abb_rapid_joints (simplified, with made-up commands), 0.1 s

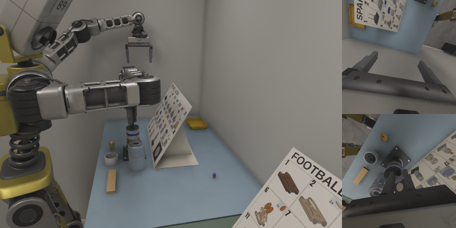R joints 91 12 -90 96 -90 90 -43, 395 19 1017, 0 0 -100, 79 61 0, 23. L joints 129 26 -128 49 -52 100 -91, 547 282 1241, 0 0 -100, -96 27 0, 110. Torso joints 470. Base. Camera 87 -863 1397, 47 81 -35, 87 -50 1
T_ROB_R: MoveAbsJ [90.6,12.2,-90.4,96.3,-89.6,89.7,-43.3], v10, fine, tool0;
T_ROB_R: g_MoveTo 22.7;
T_ROB_L: MoveAbsJ [128.9,25.8,-127.7,48.7,-52.4,100.4,-91.2], v10, fine, tool0;
T_ROB_L: g_MoveTo 110.0;
Set_torso [469.7];
Set_base [0.0,0.0,0.0];

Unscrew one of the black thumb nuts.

T_ROB_R: MoveAbsJ [90.6,12.1,-90.3,96.2,-89.6,89.8,-14.4], v10, fine, tool0;
